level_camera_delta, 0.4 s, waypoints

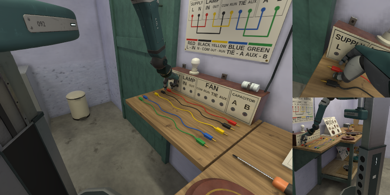R 133 339 795, -13 94 32, 93 0 37, 17, tips 15 24 124, 16 69 126, 6 43 74. Base. Camera 368, -1 45 89, 100 2 0

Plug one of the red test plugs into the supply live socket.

R500518499500500500501t500500500i500500500m500499500 B500500500
